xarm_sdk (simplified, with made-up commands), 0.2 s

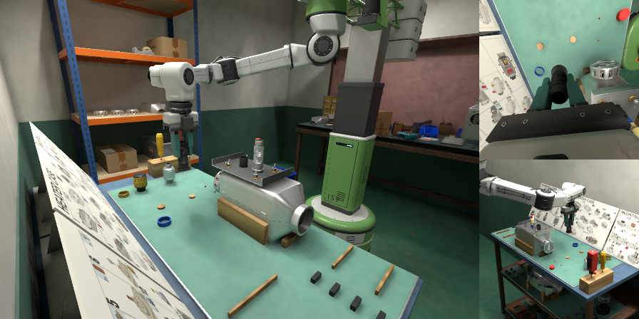R 848 -143 208, 1 0 -100, -100 0 -1, 31. Base. Camera 1186 484 407, -65 -70 -30, -74 68 2
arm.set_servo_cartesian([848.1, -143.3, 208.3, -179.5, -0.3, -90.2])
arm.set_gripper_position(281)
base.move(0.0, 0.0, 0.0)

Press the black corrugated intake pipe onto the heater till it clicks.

arm.set_servo_cartesian([815.1, -110.9, 251.8, -180.0, 0.0, -90.1])
arm.set_gripper_position(9)
